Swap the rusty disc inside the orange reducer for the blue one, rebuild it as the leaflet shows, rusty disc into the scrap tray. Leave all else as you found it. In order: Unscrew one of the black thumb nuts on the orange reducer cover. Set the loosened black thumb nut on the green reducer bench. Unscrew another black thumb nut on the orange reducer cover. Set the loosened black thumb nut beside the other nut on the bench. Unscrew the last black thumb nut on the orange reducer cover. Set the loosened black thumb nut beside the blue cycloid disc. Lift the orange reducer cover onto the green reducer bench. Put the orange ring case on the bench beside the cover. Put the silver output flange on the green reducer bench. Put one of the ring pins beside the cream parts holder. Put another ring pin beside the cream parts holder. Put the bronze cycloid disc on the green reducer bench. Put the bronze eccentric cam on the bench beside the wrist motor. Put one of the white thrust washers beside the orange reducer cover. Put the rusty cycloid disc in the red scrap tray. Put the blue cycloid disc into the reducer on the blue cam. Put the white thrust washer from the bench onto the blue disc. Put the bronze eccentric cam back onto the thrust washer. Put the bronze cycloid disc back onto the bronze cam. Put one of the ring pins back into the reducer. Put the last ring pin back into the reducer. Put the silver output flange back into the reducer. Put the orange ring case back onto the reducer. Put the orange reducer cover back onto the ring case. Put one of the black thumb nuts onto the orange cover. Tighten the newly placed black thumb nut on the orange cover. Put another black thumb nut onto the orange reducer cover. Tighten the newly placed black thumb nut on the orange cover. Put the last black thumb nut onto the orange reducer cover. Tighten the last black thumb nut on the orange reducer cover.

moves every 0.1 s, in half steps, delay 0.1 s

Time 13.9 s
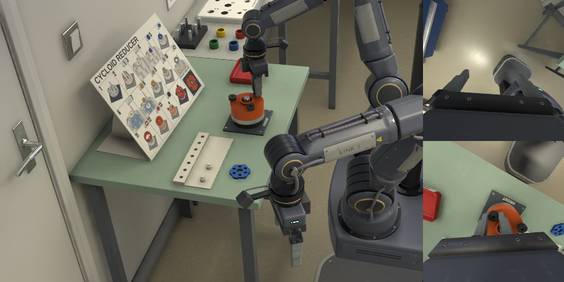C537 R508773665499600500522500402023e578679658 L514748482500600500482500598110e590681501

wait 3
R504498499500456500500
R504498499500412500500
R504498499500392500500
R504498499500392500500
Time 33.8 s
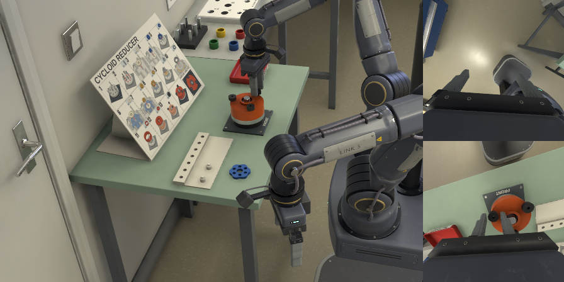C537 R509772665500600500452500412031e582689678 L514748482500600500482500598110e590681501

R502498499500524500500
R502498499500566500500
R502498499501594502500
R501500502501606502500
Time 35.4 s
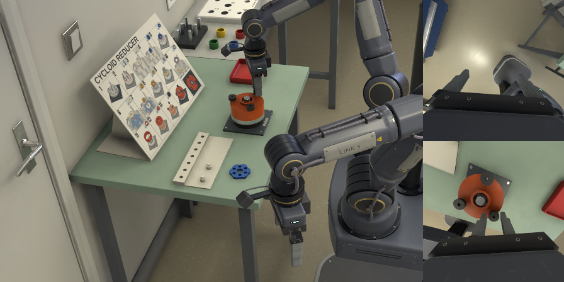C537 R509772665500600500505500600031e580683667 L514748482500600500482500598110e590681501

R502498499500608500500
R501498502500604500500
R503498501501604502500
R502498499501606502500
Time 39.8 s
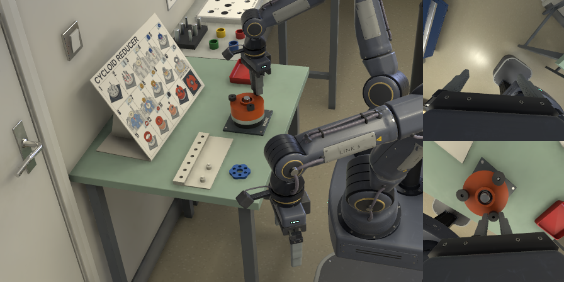C537 R508772665500600500443500582024e581684670 L514748482500600500482500598110e590681501

R502498499500394500500
R502496499500392500500
R502496499500388500500e503512520
R502496499500388500500
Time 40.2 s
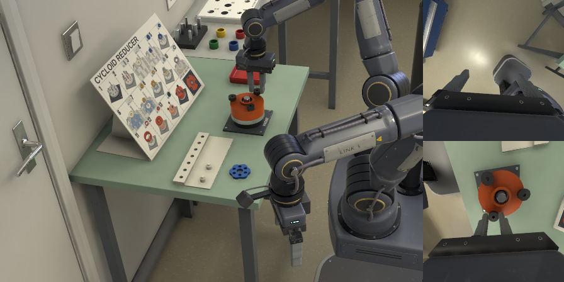C537 R508772665500600500401500516024e582686673 L514748482500600500482500598110e590681501

R502494499500386500500
R502494499500390500500
R502496499500388500500
R502498499500398500500
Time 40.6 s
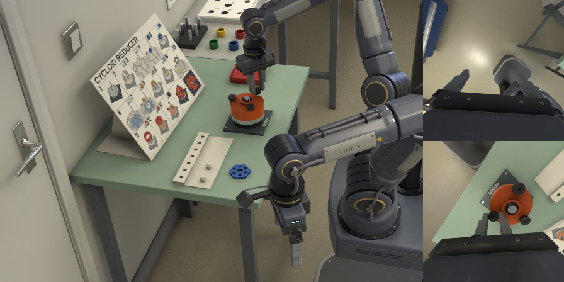C537 R508771665500600500422500437024e582688676 L514748482500600500482500598110e590681501

R502498499500436500500
R502498499500476500500
hold
hold
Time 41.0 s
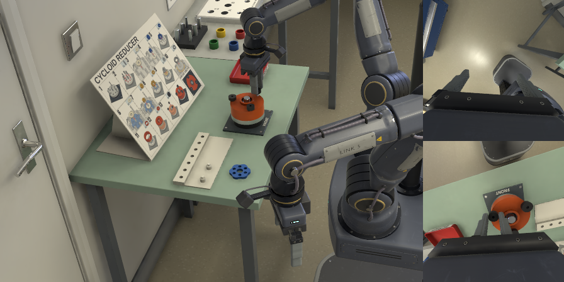C537 R509771665500600500452500412024e582689677 L514748482500600500482500598110e590681501

R502490499
R502482499
R502480499
R503484501
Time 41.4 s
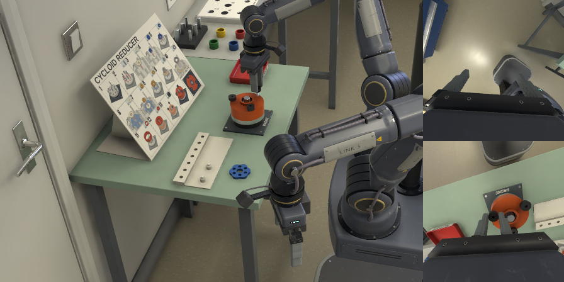C537 R509768665500600500452500412024e583688677 L514748482500600500482500598110e590681501

hold
hold
hold
R499488503500506500500
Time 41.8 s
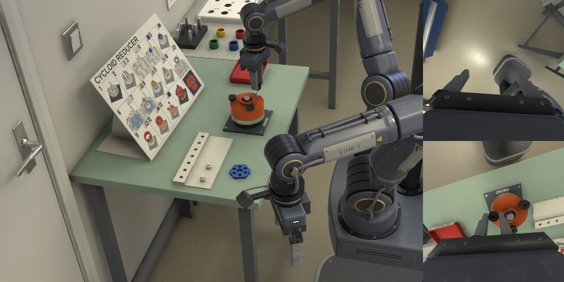C537 R509768665500600500452500412024e583688676 L514748482500600500482500598110e590681501

R496478506500512500500
R491482510500524500500
R489492515500534500500
R486498518500538500500
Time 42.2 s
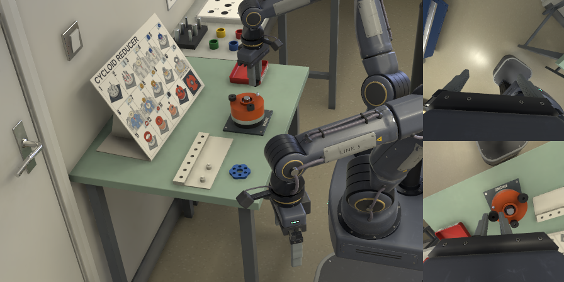C537 R507764667500600500438500421024e582688676 L514748482500600500482500598110e590681501

R487498518500538500500
R487498518500538500500
R486500518500538500500
R486500518500538500500
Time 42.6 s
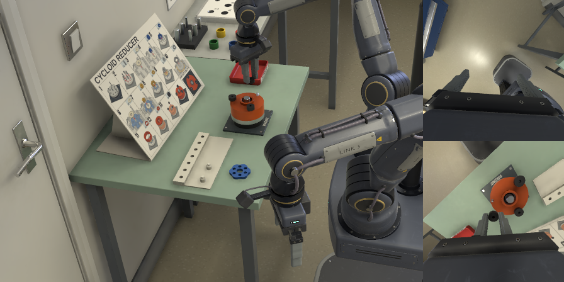C537 R503765672500600500416500445024e579689676 L514748482500600500482500598110e590681501

R486498518501538502500
R487498518501538502500
R487498516500536500500
R487500516500536500500
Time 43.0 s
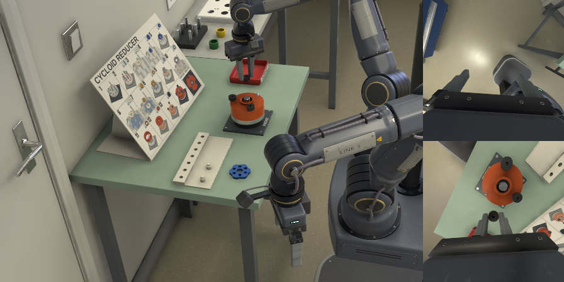C537 R500764675500600500405500467024e577690677 L514748482500600500482500598110e590681501

R487500518500538500500
R487498518500538500500
R485498516500538500500
R485498516500538500500
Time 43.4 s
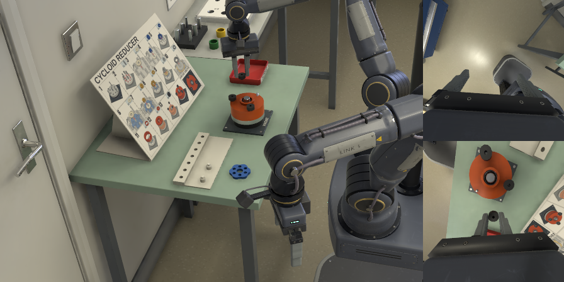C537 R497764679500600500400500496024e573691677 L514748482500600500482500598110e590681501

R487498518500538500500
R487500518500538500500e487510505
R487500516501536502500e487510505
R487498518503538501500
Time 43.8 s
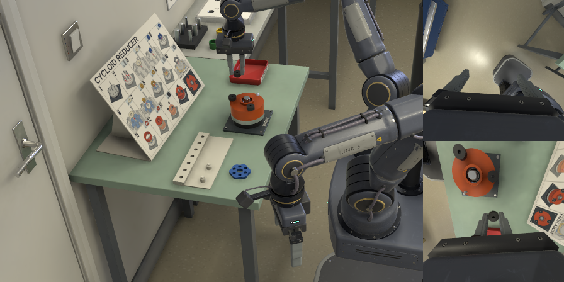C537 R493765683500600500403500524024e570693677 L514748482500600500482500598110e590681501

R487498518500538500500
R487498518500538500500
R486498518500538500500
R487498516500538500500
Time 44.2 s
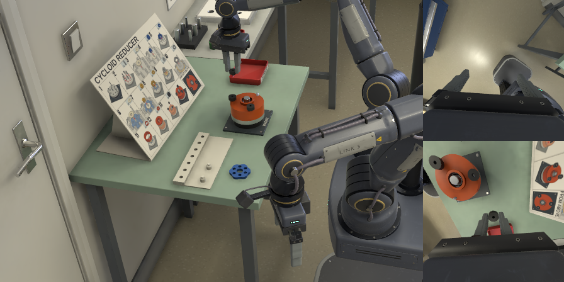C537 R489764687500600500416500554024e567694677 L514748482500600500482500598110e590681501

R487506516500536500500
R489534515500532500500
R492564512500526500500
R497582508501516502500
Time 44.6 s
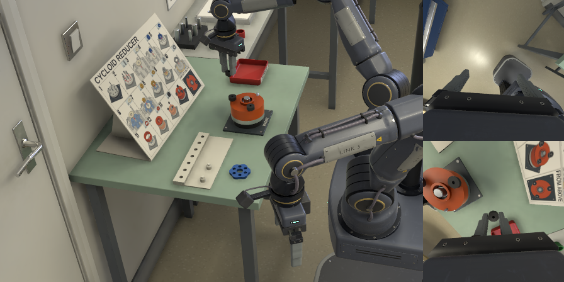C537 R487772690500600500429501570024e563697678 L514748482500600500482500598110e590681501

R501586502501506502500
R503576501
R502562499
R502542499
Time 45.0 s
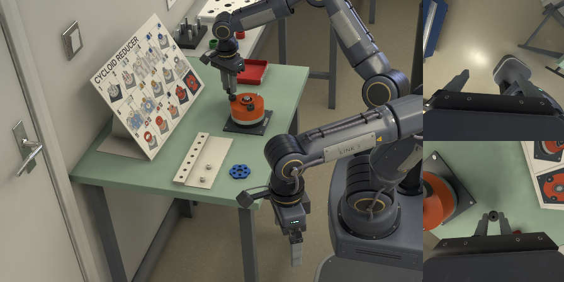C537 R487790690500600500431500572024e559702680 L514748482500600500482500598110e590681501

R502524499
hold
R502502499
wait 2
R502498499
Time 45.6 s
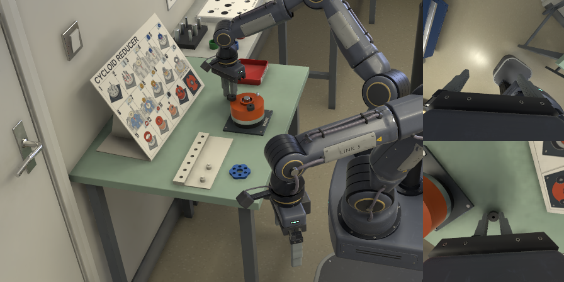C537 R487792690500600500431500572024e559703681 L514748482500600500482500598110e590681501

hold
hold
hold
R502498499500500500510
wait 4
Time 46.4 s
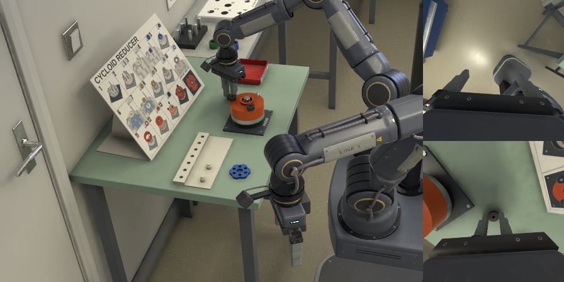C537 R487792690500600500431500572034e559703681 L514748482500600500482500598110e590681501

hold
R501492502
R501474502
R502452499
R502430499
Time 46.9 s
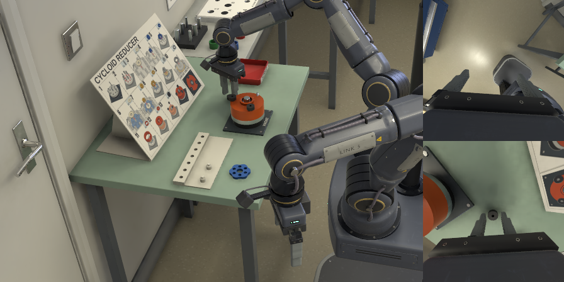C537 R487788690500600500431500572034e560701680 L514748482500600500482500598110e590681501

R501416497500504500500
R502412493500514500500
R503428486500522500500
R502456482500530500500
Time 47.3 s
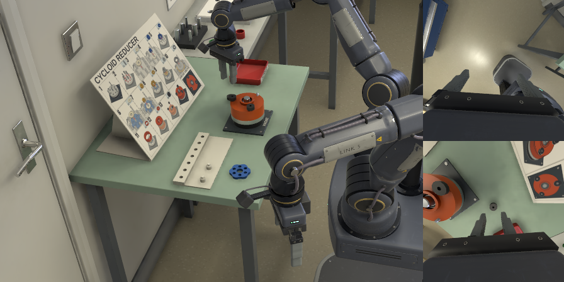C537 R487769689499600500438500578034e563696676 L514748482500600500482500598110e590681501

R503482480499536498500
R503494480499538498500
R503498480500538500500
R503500480500538500500
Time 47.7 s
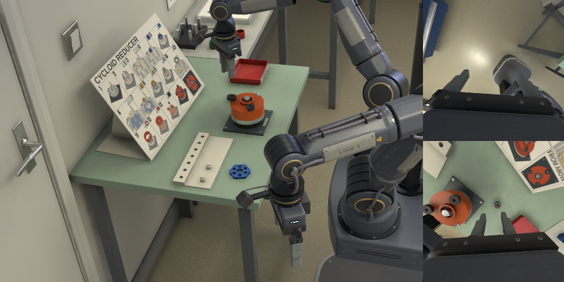C537 R487767685500600500458500591034e563694673 L514748482500600500482500598110e590681501

R504498477500538500500
R504498477500536500500
R503498480500538500500
R503500480500538500500
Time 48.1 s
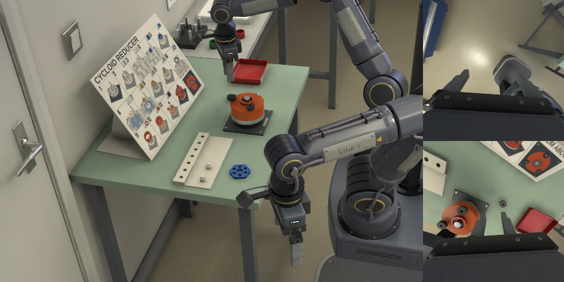C537 R487767680500600500485500599034e563692670 L514748482500600500482500598110e590681501

R503500480500536500500
R502498478500536500500
R505498479500538500500
R505498479500538500500
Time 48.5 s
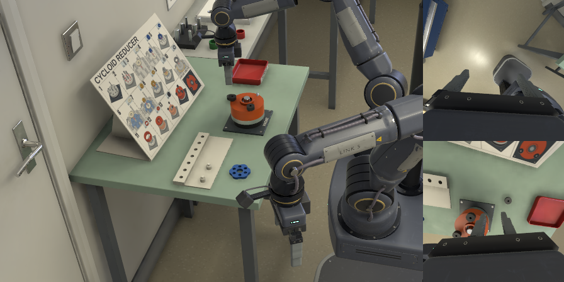C537 R488767675501600500517500599034e563690668 L514748482500600500482500598110e590681501

R503498480501538502500
R503498480501538502500
R505498479498536501500
R503498480498538501500
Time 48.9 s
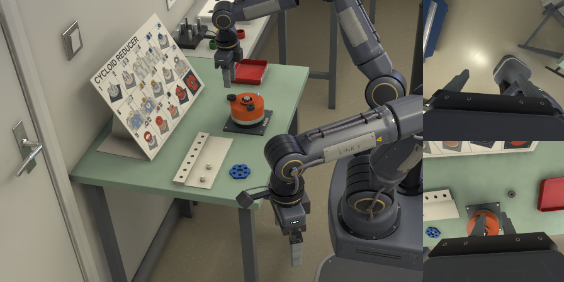C537 R488767671500600500543500590034e564688665 L514748482500600500482500598110e590681501

R503500480500538500500
R504500477500538500500
R505498479500536500500
R503498480500536500500
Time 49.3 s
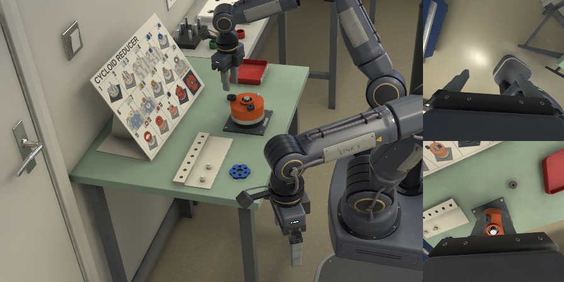C537 R488767667500600500565500576034e564687662 L514748482500600500482500598110e590681501

R504498482500536500500
R503498480500536500500
R504498483500530500500e501498497
R504500488500522500500
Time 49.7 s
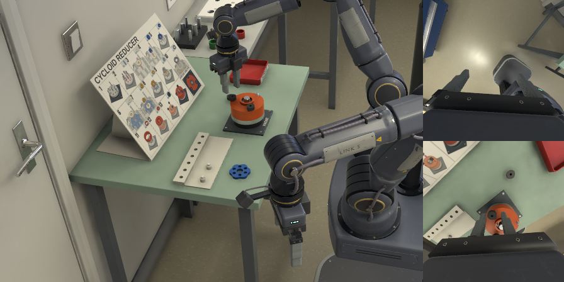C537 R489767662500600500583500557034e564686660 L514748482500600500482500598110e590681501

R502500495500512500500
hold
R502498499498502501500
hold
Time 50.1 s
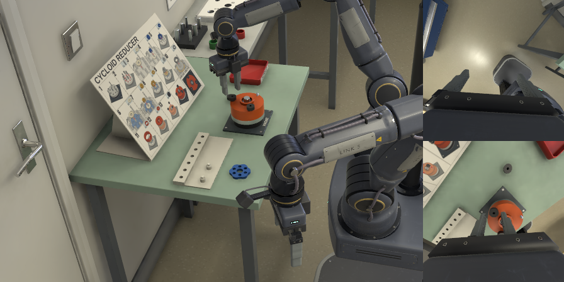C537 R489767661500600500587500550034e564686660 L514748482500600500482500598110e590681501

R503498501500500500500
R502504499
R502516499
R504524500
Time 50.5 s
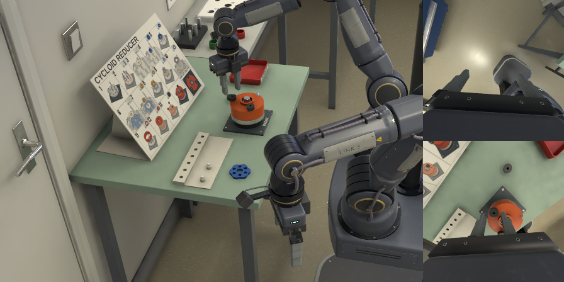C537 R489769661500600500587500550034e563686660 L514748482500600500482500598110e590681501

R504526500
R503520501
R503510501
hold
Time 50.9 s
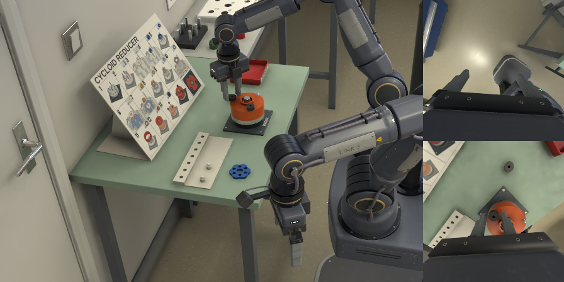C537 R489773661500600500587500550034e562687661 L514748482500600500482500598110e590681501

hold
R502498499501500502478
hold
hold
